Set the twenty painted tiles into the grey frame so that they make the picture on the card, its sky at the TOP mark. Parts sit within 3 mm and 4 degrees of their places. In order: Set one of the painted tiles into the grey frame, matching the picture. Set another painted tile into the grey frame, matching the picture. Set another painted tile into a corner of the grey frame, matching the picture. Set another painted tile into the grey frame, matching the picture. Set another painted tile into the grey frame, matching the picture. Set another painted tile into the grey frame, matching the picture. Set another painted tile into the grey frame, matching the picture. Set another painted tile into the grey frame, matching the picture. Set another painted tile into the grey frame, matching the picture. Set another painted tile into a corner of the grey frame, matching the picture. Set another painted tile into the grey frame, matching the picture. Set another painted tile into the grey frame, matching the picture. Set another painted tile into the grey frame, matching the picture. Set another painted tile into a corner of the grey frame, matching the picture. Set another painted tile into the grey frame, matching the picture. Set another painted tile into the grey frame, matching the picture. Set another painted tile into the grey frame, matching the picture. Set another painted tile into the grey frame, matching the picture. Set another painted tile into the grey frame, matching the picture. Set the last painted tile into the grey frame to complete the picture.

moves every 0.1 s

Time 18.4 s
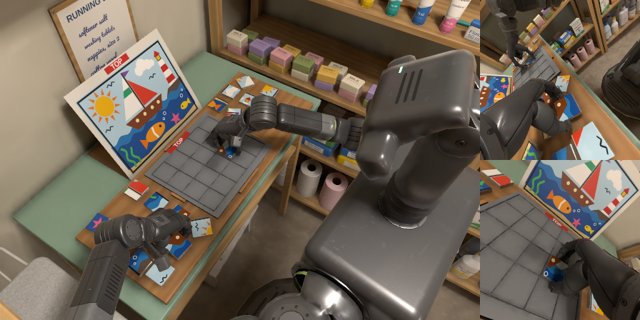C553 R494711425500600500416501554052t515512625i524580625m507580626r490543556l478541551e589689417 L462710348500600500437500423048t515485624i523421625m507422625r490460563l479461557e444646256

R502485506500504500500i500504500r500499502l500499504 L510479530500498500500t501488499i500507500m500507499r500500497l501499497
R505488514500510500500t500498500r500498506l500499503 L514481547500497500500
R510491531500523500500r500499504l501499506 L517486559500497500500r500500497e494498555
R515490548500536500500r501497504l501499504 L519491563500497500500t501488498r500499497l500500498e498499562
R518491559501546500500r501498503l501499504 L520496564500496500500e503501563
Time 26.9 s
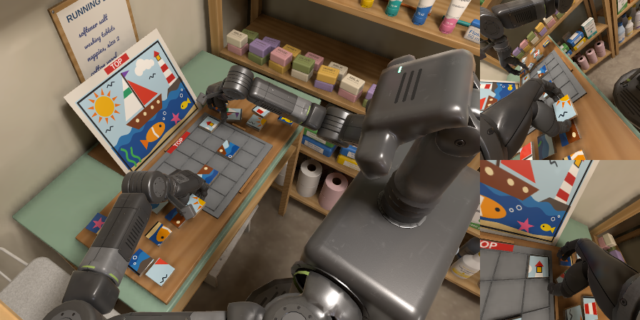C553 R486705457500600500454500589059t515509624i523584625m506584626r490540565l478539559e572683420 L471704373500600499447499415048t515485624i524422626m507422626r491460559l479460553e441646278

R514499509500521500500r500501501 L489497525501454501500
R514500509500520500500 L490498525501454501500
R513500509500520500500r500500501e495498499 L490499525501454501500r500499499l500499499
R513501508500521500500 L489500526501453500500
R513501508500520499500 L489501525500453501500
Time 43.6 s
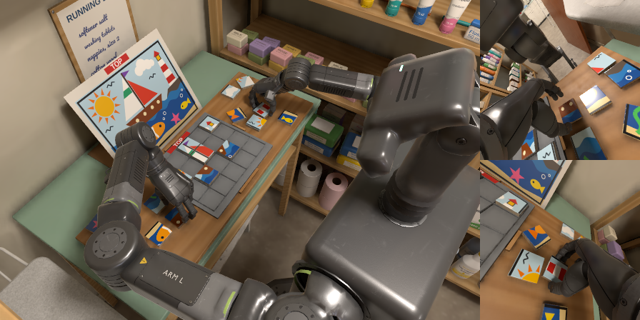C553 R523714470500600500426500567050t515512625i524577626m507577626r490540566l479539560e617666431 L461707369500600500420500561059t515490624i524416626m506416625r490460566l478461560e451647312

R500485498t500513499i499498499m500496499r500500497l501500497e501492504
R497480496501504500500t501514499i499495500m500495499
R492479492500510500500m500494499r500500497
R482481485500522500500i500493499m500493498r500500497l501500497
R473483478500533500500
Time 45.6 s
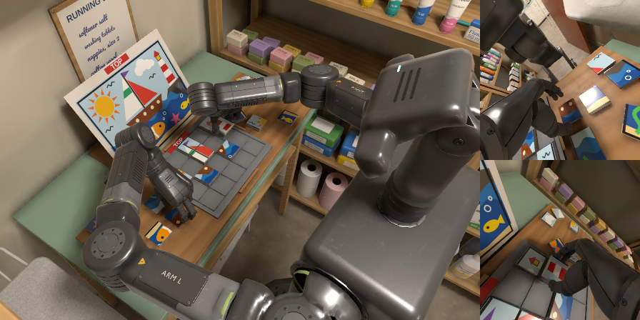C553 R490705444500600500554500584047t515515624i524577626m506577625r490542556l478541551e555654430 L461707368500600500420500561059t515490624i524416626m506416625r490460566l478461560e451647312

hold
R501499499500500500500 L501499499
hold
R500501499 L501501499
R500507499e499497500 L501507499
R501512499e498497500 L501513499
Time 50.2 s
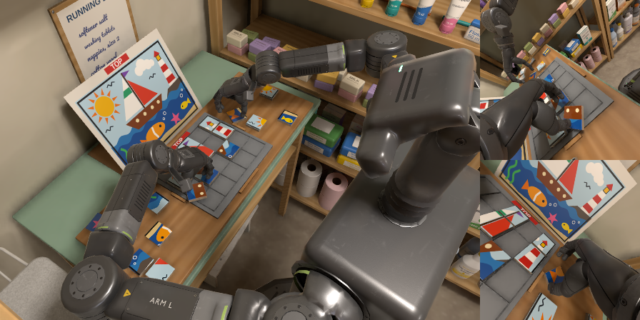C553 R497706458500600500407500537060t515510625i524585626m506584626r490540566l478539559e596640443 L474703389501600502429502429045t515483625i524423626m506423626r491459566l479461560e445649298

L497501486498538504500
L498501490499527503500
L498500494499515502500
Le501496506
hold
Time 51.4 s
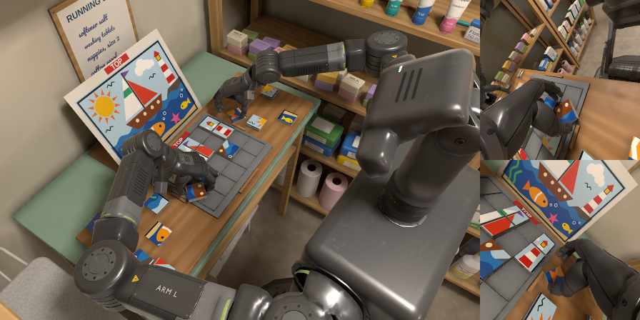C553 R497706458500600500407500536060t515510625i524585626m506584626r490540566l478539559e596640443 L473706384498600500404498471060t515491625i524416625m506416626r491459566l479461560e448650305

R502498503500486500500 L500516499501500497500t500499500i500503500m500503500
R503498504500482500500 L501512499t500496500i500505500m500505500
R503498505500480500500 L500506499i500505500
R503499505500480500500 L500501499i500505500m500506499
R503499504500480500500 Lt500497500i500505500m500506500
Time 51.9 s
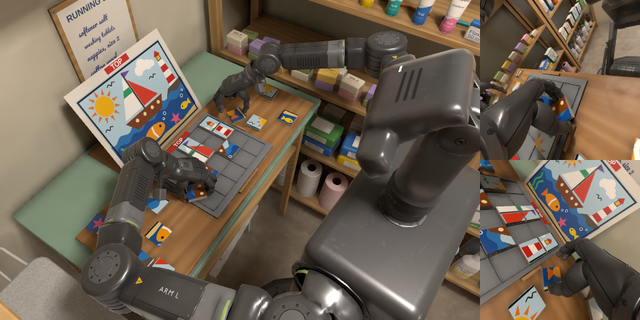C553 R498706461500600500400500507059t515510625i524585626m506584626r490540566l478539559e596640443 L473712384502600501404502472052t515488625i524421625m506421625r491459566l479461560e449654305

R503500504500479500500 Lt500497500i500505500
R502500504500479500500 L500499498t500500499i499500500m500500501
R502500504500480500500 L500494498t500495499i499501500m500502499l500500499
R502500504501480501500e487505499 L500487498t500491499i499503500m500503499r499500497l500500497
R503500504501481501500e484503500 L501483501500496500500t500488499i500505499m500505498l501500497
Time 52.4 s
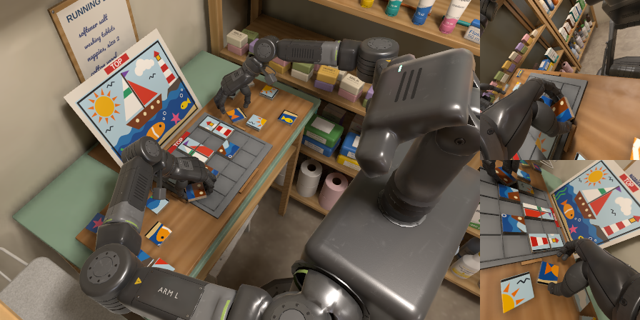C553 R499706463500600500404500473059t515510625i524585626m506584626r490540566l478539559e591644442 L473710384502600501404502471049t515487624i523423626m506423625r490459565l478461559e449653304

R503500504500482500500 L503485504500490500500
R502499502500486500500 L506488510501476499500t501488499i500507499m500507499r500500497l501499498e494494489
R501499501500490500500 L508489515501463498500l501499498e492494483
R501499500 L510491517502457498500r500500497l500500498e492492483
L511494517502457498500r500500497l500500498
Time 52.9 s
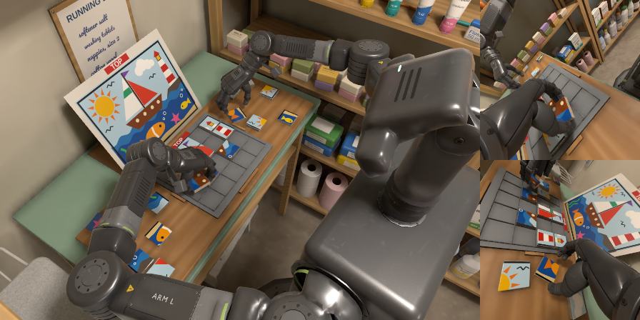C553 R500707465499600500412499453059t515510625i524585626m506584626r490540566l478539559e586645442 L476705390503600502425504434048t515487624i524424625m507424626r490459561l479460555e446649299

R501499499501499500500 L511496517502458499500
L511497517502460499500r500499497l500499498e501504499
L510498516503462500500e505516503
L510499517503460500500e509522510
L510499518503459500500r500499498l500499498e513522518
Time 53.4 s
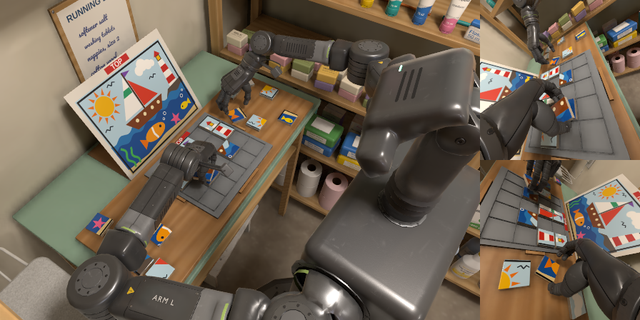C553 R500707465499600500412500452059t515510625i524585626m506584626r490540566l478539559e586645442 L481704399501600506483506402048t515487624i524424625m507424626r490459557l478459552e447652299

L511499519503456500500e519524528
L513500521503452501500
L513501523503449502500
L513501522503450503500
L512501519502455503500e544511551
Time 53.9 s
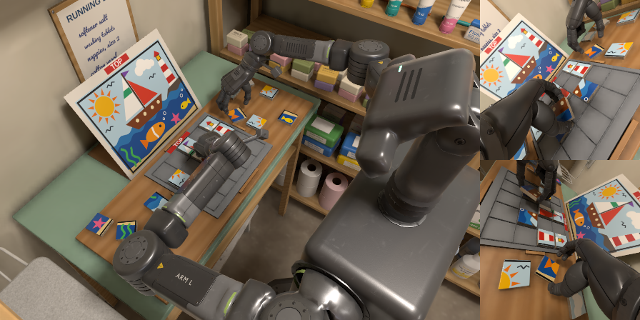C553 R500707465500600500412500452059t515510625i524585626m506584626r490540566l478539559e586645442 L485704409495599509551510415048t515487624i524424625m507424626r490458556l478458551e461663318

L510501514501465502500e535498542
L506500509501476502500e524491531
L503500503500487502500e513492518
L501500500500495501500
hold
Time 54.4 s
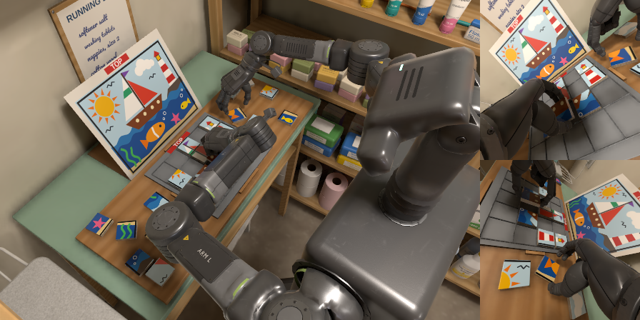C553 R500707465500600500412500452059t515510625i524585626m506584626r490540566l478539559e586645442 L489705414488599507583514446048t515487624i524424625m507424626r490458556l478458551e471662330

hold
L501498499500500500500
hold
hold
R500503498 L499503498
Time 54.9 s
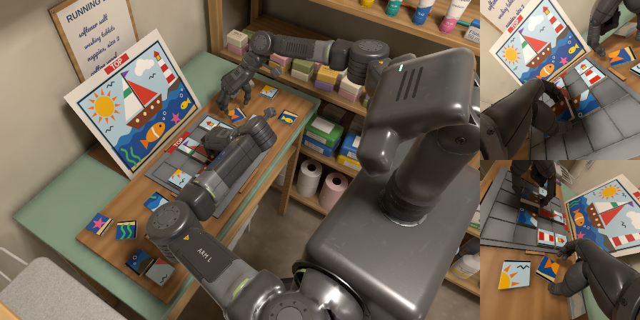C553 R500707465499600500412500452059t515510625i524585626m506584626r490540566l478539559e586645442 L489705415489599507583514446048t515487624i524424625m507424626r490458556l478458551e471662331

R500509498 L498509498
R500514498 L498512497
R500515499m500499500 L499510498t501489499m499506498r500499500
R500512499t500505500i500496500m500495500 L500507498t500495500i500502500m500503499
R500507498 L500504499t500501500i500499500m500499500r500501500
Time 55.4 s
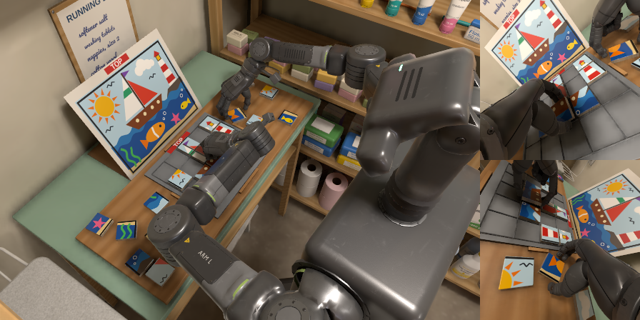C553 R500713465500600500412500452059t515510625i524585626m506584626r490540566l478539559e584648441 L488710414488599507583514446048t515487624i524424625m506424625r490458556l478458551e471664330

R500502498i500496500m500495500 L500501499t500501500r500501500
Rt500504500i500495500m500498500 Lt500501500i500498500m500498500
Rt500504500i500495500m500500499 L500494498t500502500i500498500m500498500
Rt500499500i500495500 L500488498t500504500i500496500m500495500
R501494499t500502499i500499499m500497499 L497486496500499500500i500494500m500493500r500501502l500502504
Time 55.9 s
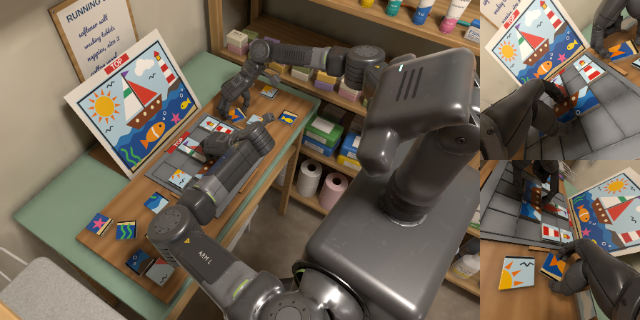C553 R500714465499600500412500452050t515514625i524579626m506580625r490540566l478539559e584649441 L488709414488599507583514446054t515490625i524421625m507421625r490459556l478458551e471664330

R501487498t501507499i499497499m500495500r500501498l501500499 L493490493500498500500t500501500r500501506l500501503
R500481495500502500500t501513498i499496499m500494499r500500497l501500497 L482493482499494499500t500499500m500497500r500501505l501502506
R499479489500505500500t501512499 L469493470499490498500l501501503e479498479
R497479474499512501500t500512499i500494500m500494499r500500497 L458493459499486497500r500500505l500500502e474498471
R495481456499519502500r500500497l500500498 L453493455499485497500l500500502e473498466
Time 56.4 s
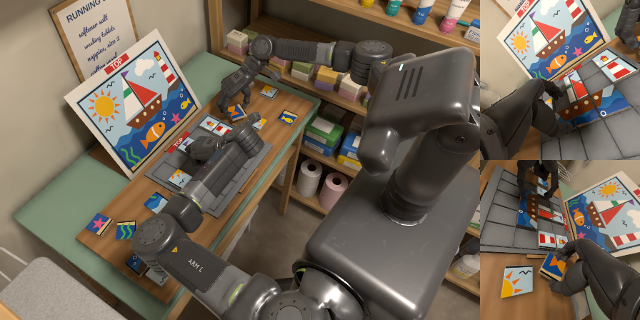C553 R499707461499600500409499459048t515515624i524578625m506578625r491540563l479539556e590645442 L477705404490599505589511456060t515491625i524416625m507416625r490460562l478461556e464663322

R495485446499523503500l501501498 L456495457499485497500e477500467
R496489446499523503500r500500497l501501498 L461496462499487498500e481500470
R496493447499522503500l500501498 L464497465499488498500l500500502e484500472
R496496448499521503500r499500497l500500498e507502499 L464499467499489498500r500500501e486499472
R495498448499521503500e502518497 L464500466499488498500e487499471
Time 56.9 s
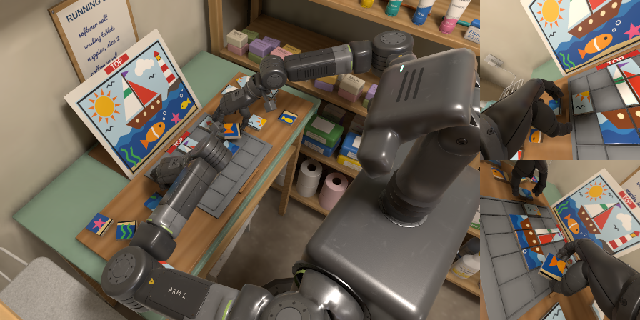C553 R497703436495600501400495494047t515515624i524578626m506578625r491540559l479541553e600640442 L458704386493600502597507477060t515491625i524416625m507416625r490460566l478461559e454663306

R495500446499523503500t501512499r500501498l500501498e495534494 L462501464499487498500e487499469
R494501441500526503500e483540492 L459502460499486497500e487499466
R493502437501528504500 L454503457499485497500e488498462
R492503438502528504500i499494499r499501499 L455504457500485497500e490497463
R493504444502525504500 L460504462500487497500
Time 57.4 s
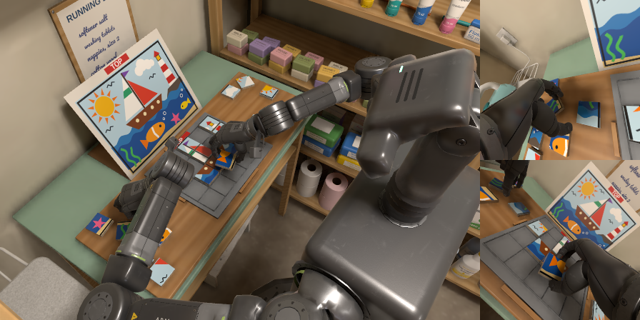C553 R494704408490599504407489536047t515515625i524578626m506578625r490541557l479542551e590658438 L437705367498600500600502500060t515491625i524416625m507416625r490460566l478460559e448662289

R496504457501519502500 L470504471500490498500
R498502472501513501500t501512498r500502499 L481501481500494499500
R500501486 L491500490500497500500
hold
R501500499
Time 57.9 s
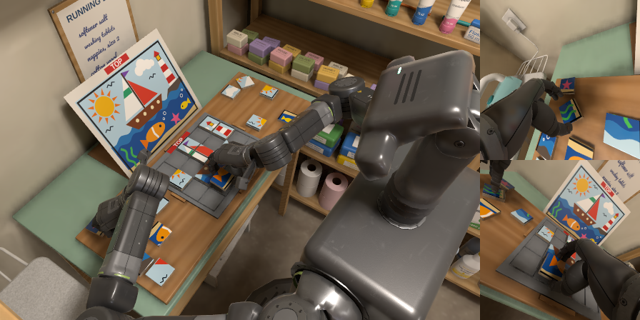C553 R493705395488599507417486554047t515515624i524578625m506578625r490543556l478542551e577667433 L428707358500600500599500510060t515491625i524416625m507416625r490460566l478460559e447662282

hold
R500499499500501500500
hold
hold
R501499500
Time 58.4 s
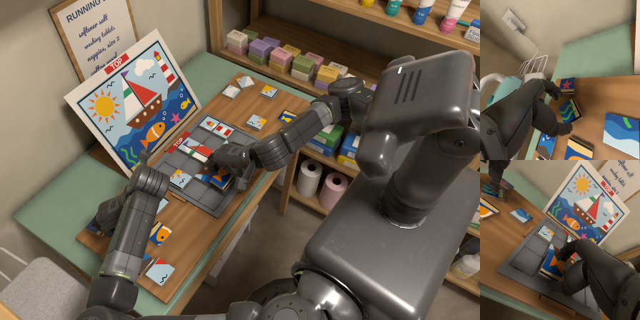C553 R492705395489599507417487554047t515515624i524578625m506578625r490543556l478542551e576667432 L428707358500600500599500510060t515491625i524416625m507416625r490460566l478460559e447662282

hold
L501499500
R502500501 L501499501
hold
L501499500
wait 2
R500504500 L501506499
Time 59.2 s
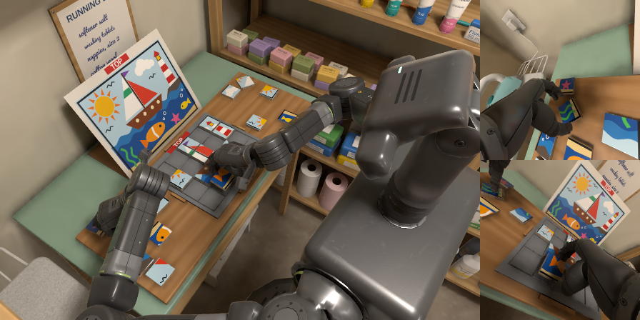C553 R493705395489599507417487554047t515515624i524578625m506578625r490543556l478542551e577667432 L428707358500600500599500510060t515491625i524416625m507416625r490460566l478460559e447662282

R501509500 L501512499
R501512499 L501517500
R501509499t501509499i500496500m500495499 L500515500t500498500i500503500m500503500
R500506499t500503500i500499500m500498500 L501512499t500496500i500505500m500505500
R501503499t500499500i500501500m500501500 L501506499t500496500m500505500
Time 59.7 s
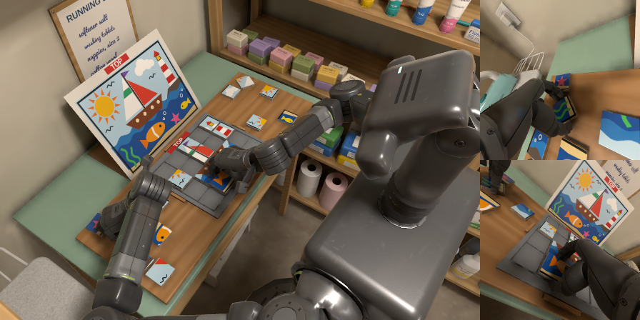C553 R493710395489599507417487554048t515515624i524578626m506578625r490543556l478542551e578669432 L428714358500600500599500510056t515489625i524419625m507418625r490460566l478460559e448665282

R501501499t500499500i500501500m500501500 Lt500496500i500505500m500505500
R501499500t500498500i500502500m500502500 Lt500496500i500505500m500505500
R501493500t500498500i500503500m500503500 Lt500496500i500505500m500505500
R501487501t500495500i500505500m500505500r500499501l500499501 Lt500498500i500501500m500501500
R503487505t500497500r500499502l500499504 L501493499t500493499i499502499m500502499r500500498l501500499
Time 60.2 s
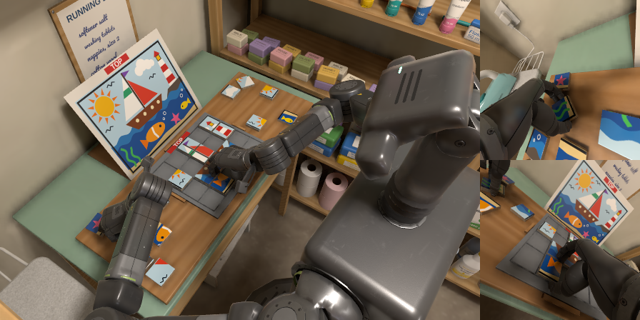C553 R493709395489599507417487554053t515512624i524581626m506581625r490543556l478542551e578669432 L428714358500600500599500510049t515487625i524423626m507423626r490460566l478460559e448665282

R506492513r500498506l500499503e510488508 L502486500t500488498i499504499m500504498r500500497l501500497
R513494530500499499500r500499504l501499506 L506479502500504501500t500488498i499505499
R519494547499499498500r500499507 L514478506500511501500t501488499i500507500m499507499r500500497e495489499
R524493560498499498500 L531480512500524501500r500500497l501500498e495489496
R526494564498499498500r500499503l500500502 L547483519500537502500l501500498e496491495
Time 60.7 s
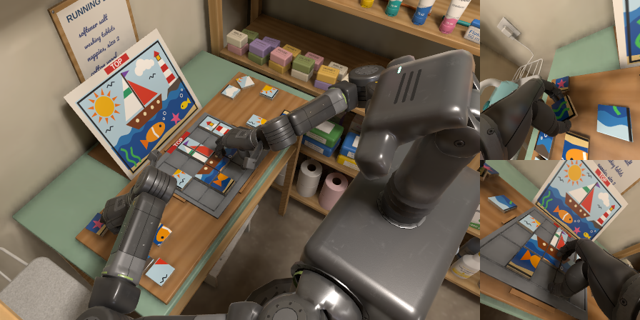C553 R499706412491599506416489553059t515509624i524584626m506584625r490541564l479540558e592660438 L433706361499600500600501496048t515486624i524423626m506423625r491460562l479460556e446661281

R527494566499499498500r500500502 L560487524501547503500r500500497l500500498e498495496
R526495566499499498500l500499501 L563490525501550503500i499506499r500500497l500500498e498496497
R526496567499499498500r500500501 L566494526502552502500e498496500
R525497566499499498500 L565496526502552502500r499499497l500499498e498496503
R525500565499499498500 L562499524503552501500e499496504
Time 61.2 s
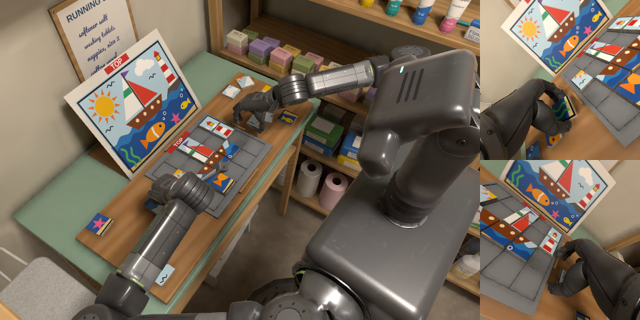C553 R511704441494600504415493552059t515509624i524584626m506584625r490540566l479539559e614646439 L460702372496600503570505429048t515486625i523424626m506424626r491460559l479460553e446659281

R526501566499500498500 L557500522503553500500e498493504
R526502565499500498500 L544502517503553500500t500487498r500499499l500499499e496489501
R525502564499499498500 L530503512504552499500e493482498
R522502556499499498500 L515503506504546499500e492476498
R519502548 L504503502503539498500r500499499e492471502
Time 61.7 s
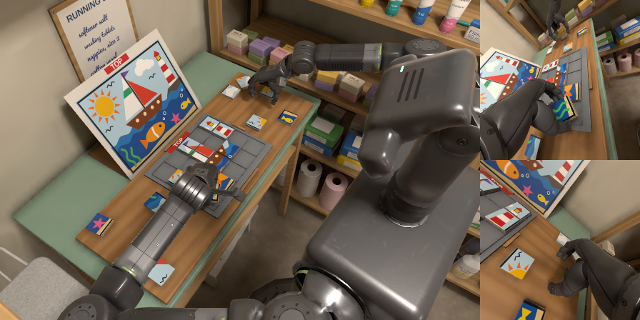C553 R524706476498600501414498551059t515509624i524584626m506584625r490540566l479539559e619641438 L483704381501600510483510402047t515486624i523424626m506423626r490459557l478458552e443652282

R515502539500499499500 L499502500503532498500e494476504
R513502532500499499500 L498501500503525498500
R510501523 L499501500502519499500
R506500512500500499500 L499500499501511499500
R502499504
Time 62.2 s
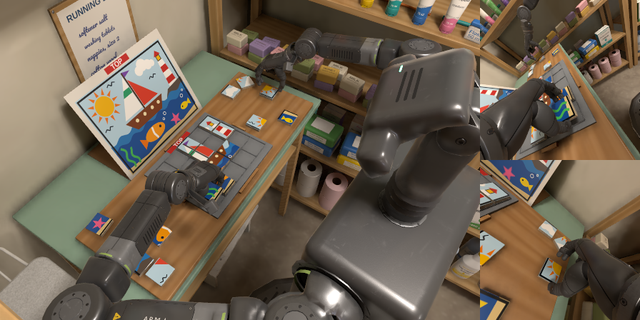C553 R530707491500600500413500550059t515509624i524584626m506584625r490540566l479539559e616642439 L484705382507599511447513416047t515486624i523424626m506423626r490458556l478458551e442647284

L499499498500501500500
L500499499
hold
hold
hold
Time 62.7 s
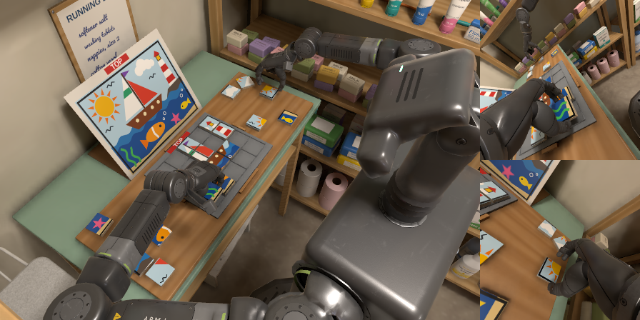C553 R530707491500600500414500550059t515509624i524584626m506584625r490540566l479539559e616642439 L483705382507599511446513417047t515486624i523424626m506423626r490458556l478458551e442647285

hold
R500498498 L500499498
R499498497 L499499497
hold
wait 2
R500504498 L501505499
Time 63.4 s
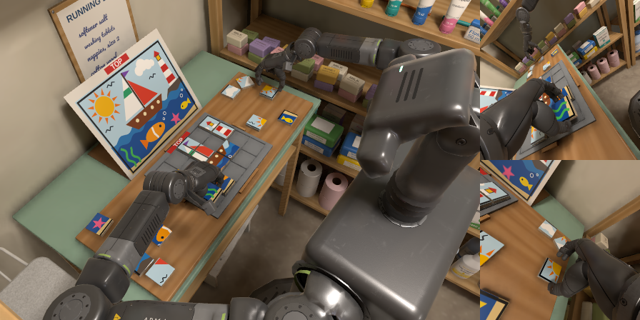C553 R530707491500600500414500550059t515509624i524584626m506584625r490540566l479539559e616642439 L483705381507599511446513417047t515486624i523424626m506423626r490458556l478458551e442647284

R500511498 L501511499
R500516498 L501513499
R500515498t500503500i500498500m500497500 L500509499t500491499i500504499m500504499r500499500
R500511498t500505500i500496500m500495500 L500506499t500497500i500502500m500501500
R500505498i500496500m500495500 L500503498t500501500i500499500m500499500r500501500
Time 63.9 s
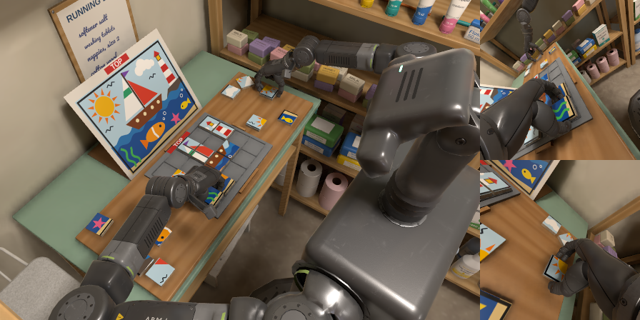C553 R529713490500600500414500550055t515512624i524583626m506582625r490540566l479539559e615645439 L483710382507599511446513417048t515486624i524423625m506423626r490457556l478458551e443650285

R500501499t500504500i500495500m500495500 L500501498t500501500i500499500m500499500r500501500
Rt500504500i500495500m500499500 L500499498t500502500i500498500m500498500
Rt500504500i500495500 L501493499t500502500i500497500m500497500
Rt500501500i500499500m500499500 L500487499t500505500i500494500m500493500r500500501l500501501e498490501
R501492498t500506499i500498499m500496499r500500499l500500499 L495486499t500503500r500502503l500502504
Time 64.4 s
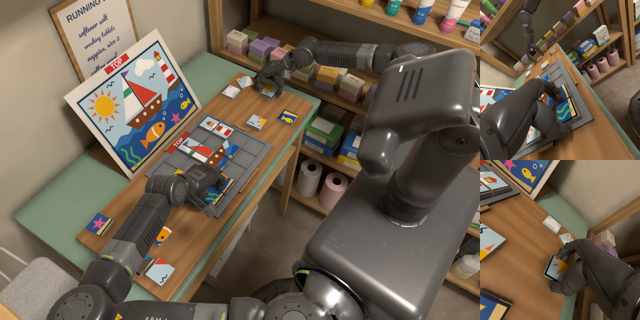C553 R529714490500600500414500550049t515514625i524579626m506579625r490540566l479539559e614645439 L483709382507599511446513417055t515490624i524419626m506419626r490458556l478459552e443648285

R500485497t501510499i499495499m500494499r500500497l501500497 L488491498499500500500t500501500r500501506l500501503
R499479493t501512498 L472493498498501501500m500499500l501502503
R498478484500501500500t501512499i499493500m500493499r500500497l501501497 L457493498497502503500r500500503l501501504
R496481468500503500500r500500497l501501497 L445494498496503503500r500500502l501501504
R495486456500503500500 L443497497495503503500r500500502
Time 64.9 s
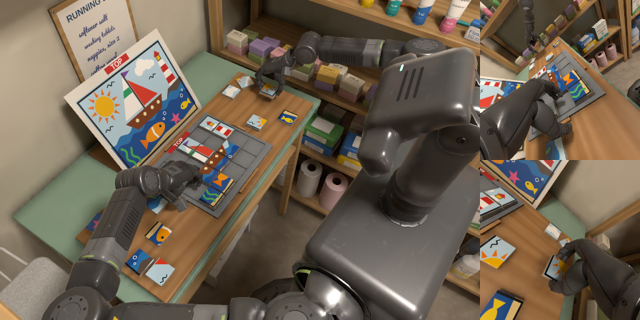C553 R529706485500600500414500552047t515515624i523578626m506578625r490540562l479540556e618642438 L468705381504600507444509418060t515491624i524416625m506416626r490460563l479461558e442646283

R495493456500503500500i500494499r500500497l500500498 L444500497495503503500r500500502
R497498466r500500497l500500498 L448502498496502503500r500500502l500500501
R499500480 L459503498497502503500r500500502e501498512
R499500490r500501497l500501498 L471503499498501502500e501498509
L484501499e500497507
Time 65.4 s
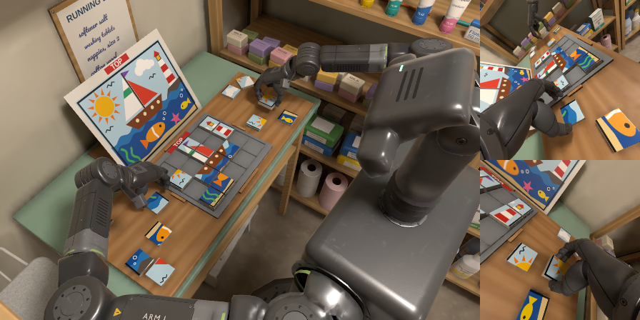C553 R527705471500600500416500554047t515515625i524577625m506577625r491540558l479540553e622640437 L445706380501600501440501420060t515491624i524416625m506416626r490460566l479461559e442646288

L493500498499500501500e500499503
hold
Rr499501499l500501499
hold
hold
R500507499r500502499 L500506499
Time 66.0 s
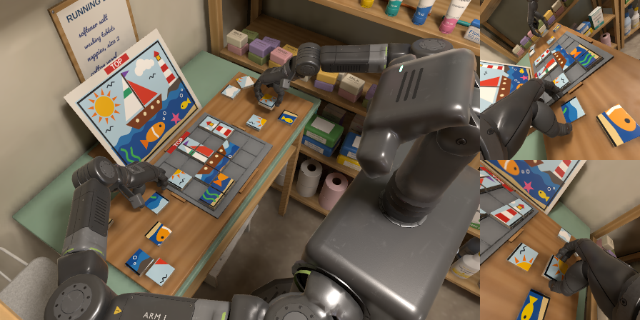C553 R527705471500600500416500554047t515515625i524577625m506577625r490542556l478542551e622641437 L443707380500600500440500420060t515491624i524416625m506416626r490460566l479461559e442646288

R499516499 L500513499
R499520498 L501517499
R499517498t500509499i499496500m500496499 L501516500t500497500i500503500m500503500
R501510499t500503500i500499500m500498500r500499500 L500511499t500495500i500505500m500505500
R501506498t500499500i500501500m500501500 L500506498t500495500m500505500
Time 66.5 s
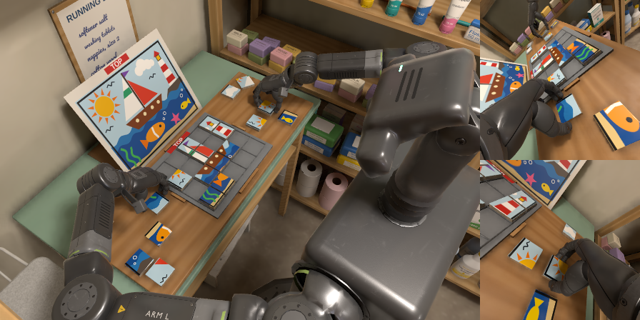C553 R527713471500600500416500554048t515515625i524578626m506578625r490543556l478542551e621643437 L443713381500600500440500420058t515490624i524417626m506417626r490460566l479461559e444649290

Rt500499500i500501500m500501500 L500502498t500495500i500505500m500505500
R500498499t500498500i500502500m500502500 Lt500496500i500505500m500505500
R500492499t500498500i500502500m500503500 Lt500501500i500501500m500501500
R499486499t500495500i500505500m500505500r500500501l500499501 L500498499t500496499i500501499m500502499
R499483500500501500500t500497500r500499504 L500493499t501491499i500503499m500503499r500500497l500499498
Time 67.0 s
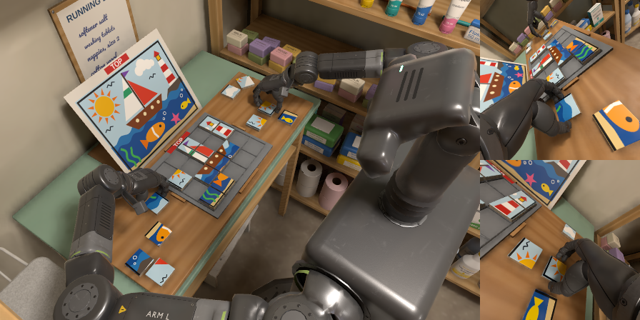C553 R527712471500600500416500554055t515511625i524581626m506581626r490542556l478541551e621643437 L443714380500600500440500420050t515487624i524422625m506422626r490460566l479461559e444650290

R498484503500502500500l500499504 L500486499t501487499i500505500m500505499l501500497
R495486508500505500500r500499507l500499503 L502480499500496500500t501489499l501499497
R492488513500507500500r500499505l501499506 L504480499500490500500t500488499i499507500m500507499r500500497l501499497
R490491516501509500500r500500504e486500505 L507483500499479500500e494481486
R491494517501509500500r500500502l501499504 L510487501499469501500i499507499r500500497l500500498
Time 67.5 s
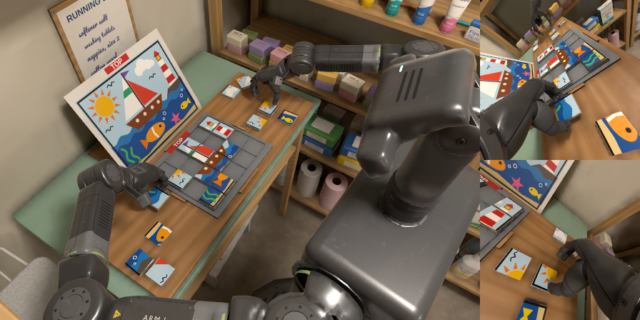C553 R524706476500600500421500561060t515509625i524584626m506584626r490541564l479539557e618642438 L445707381500600499452499412048t515485624i524422626m506422625r491460561l479460555e442645286

R491496515500508500500r500500502l500500502 L512491502499464501500r500500497l500500498
R492497514500507500500 L512493502499464500500
R492497513500507500500l500500501 L512495502499465499500r499499497l500499498e499491500
R493497513501508500500 L512497502498463499500e500497503
R492497514501508500500 L513498502499461500500e502505511
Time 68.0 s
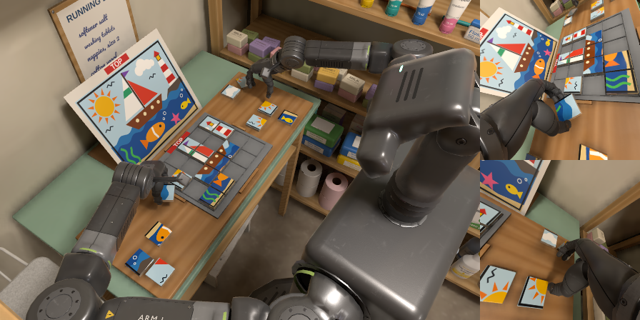C553 R520705483500600500430500571060t515509625i524584626m506584626r490541566l479539559e611644440 L450705382501600496509496400048t515485624i524423626m506423625r490459558l479459552e441638284

R491498515501508500500 L513497503499459500500r500499499l500499499e503506517
R490498517500509500500 L514497503499455500500e505509525
R489499518500509500500 L514497503499451499500e508509534
R489500519500510500500 L515498503498449499500t501487498r500499499l500500499e511510541
R489500519501510500500 L516498503498449498500e515511545
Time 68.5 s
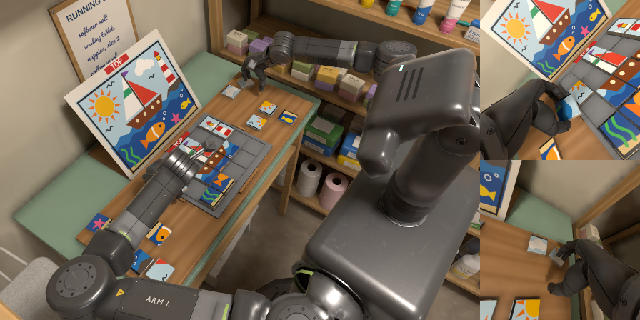C553 R516705491500600500440500580060t515509625i524584626m506584626r490541566l479539560e602645441 L456704383504600496569494428048t515485624i524423626m506423625r490458557l478458551e443641296

R489500518501510500500 L516500503498450498500e518513545
R489500518501510500500 L517500502499449498500e521514544
R489501517501510500500 L517501501499449498500e524513544
R491501515501508500500 L517501501499449497500e523501542
R493500512501506500500 L517501501499449497500e522487540
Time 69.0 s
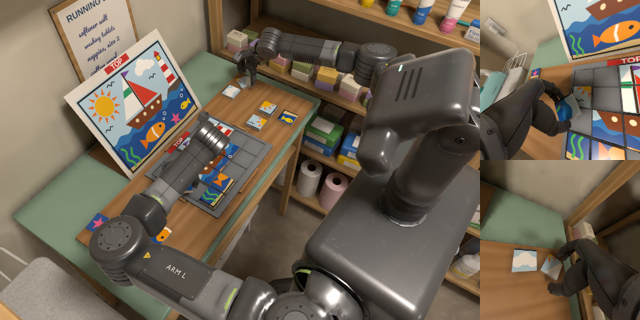C553 R510706501500600500455500589060t515509625i524584626m506584626r490541566l479539560e590647441 L465704386510599502599490513047t515485624i524423626m506423625r490458556l478458551e453646316

R496500508500504500500 L517501501500449498500e521478538
R498499503500503500500 L516500501501452499500e520480532
L514500501501457499500e517486524
L511500501501467498500e513492517
L507500500501477498500e509495512
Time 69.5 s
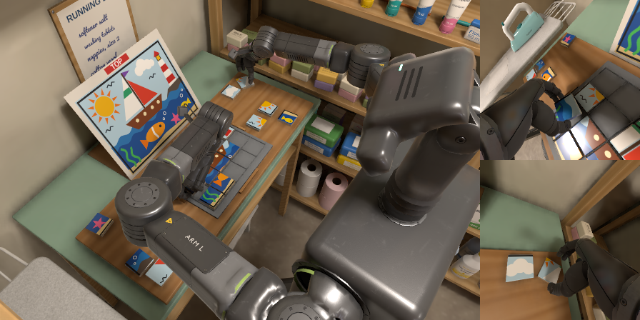C553 R509707504500600500459500591060t515509625i524584626m506584626r490541566l479539560e587648441 L472705387508599510563487577047t515485624i524423626m506423625r490458556l478458551e461639330

L503499499500488499500e505494506
hold
L501499499500499500500
hold
R500498499
